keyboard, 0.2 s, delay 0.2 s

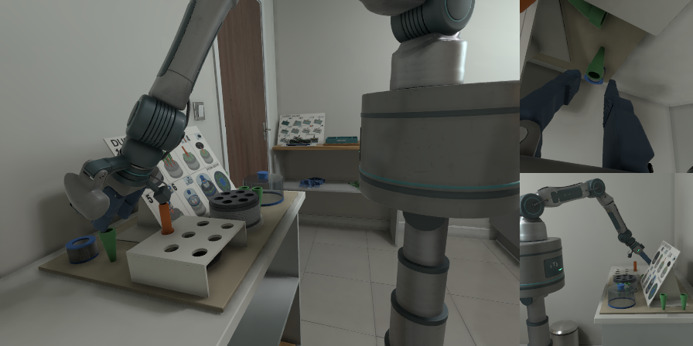R -330 199 484, -63 76 17, -25 1 -97, 41. Base. Camera 1177, -1 23 97, 100 6 0

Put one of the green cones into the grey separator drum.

> a7 r4 w4 e2 j1
